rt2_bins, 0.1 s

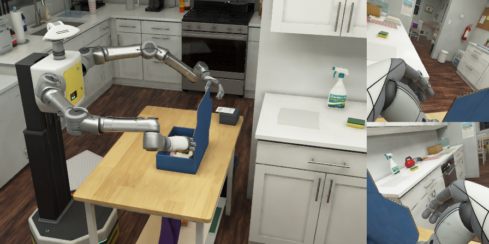R 811 -319 253, -3 78 -62, 99 12 11, 40, tips 14 23 135, 25 78 136, 7 79 136, -11 79 131. L 863 271 253, 0 -80 -60, -100 5 -6, 40, tips 14 -23 134, 25 -79 135, 6 -78 136, -11 -79 131. Base. Camera 1169 -2017 1245, -18 87 -45, 98 21 0

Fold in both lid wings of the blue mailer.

0 131 127 128 136 133 121 159 128 128 128 128 128 128 128 128 128 128 128 128 129 128 128 121 130 130 157 128 128 128 128 128 128 128 128 128 128 128 128 128 128 128
